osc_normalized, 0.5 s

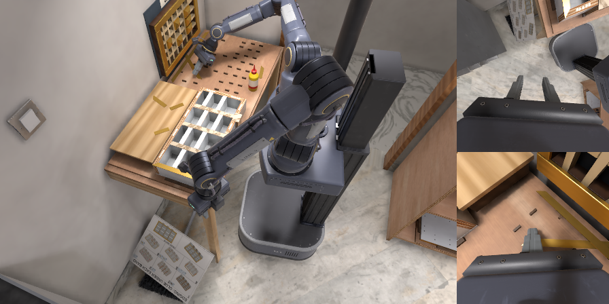R 544 -347 866, 46 41 -79, 67 -74 0, 0. L 280 424 1052, 0 -1 -100, -58 -81 1, 40. Base. Camera 151 770 1879, 12 -55 -83, -98 -19 -2

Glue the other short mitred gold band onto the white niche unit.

[-0.043, -0.040, 0.079, 0.000, 0.000, 0.000, 1.00, 0.000, 0.000, 0.000, 0.000, 0.000, 0.000, 0.28, 0.000, 0.000, 0.000]
